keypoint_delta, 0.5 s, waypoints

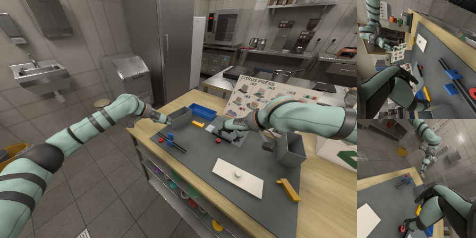R 191 349 318, 7 98 20, -83 -6 55, 29, tips 12 11 105, 13 68 106, 5 37 62. L -65 392 449, 24 80 54, -93 4 36, 28, tips 12 -11 104, 13 -67 105, 5 -37 62. Base. Camera 548, 0 63 78, 100 1 0

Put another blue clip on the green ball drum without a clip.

R500500500497500503504501498t500499500i500500500m500500500 L508586516522487510509491503t500500500i501500500m500500500 B500500500
